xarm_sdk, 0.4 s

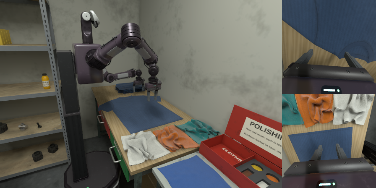R 419 -329 1048, 0 0 -100, -100 0 0, 45. L 612 288 897, 2 2 -100, -99 -10 -2, 107. Base. Camera -101 -1163 1441, 43 84 -34, 89 -45 3
right.set_servo_cartesian([418.8, -329.4, 1048.4, 179.9, 0.2, -90.2])
right.set_gripper_position(348)
left.set_servo_cartesian([611.9, 288.2, 896.7, -178.7, 0.8, -84.2])
left.set_gripper_position(827)
base.move(0.0, 0.0, 0.0)

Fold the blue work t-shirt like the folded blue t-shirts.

right.set_servo_cartesian([418.9, -329.6, 1048.4, 179.9, 0.2, -90.2])
left.set_servo_cartesian([606.1, 296.2, 890.0, -180.2, 0.3, -88.3])
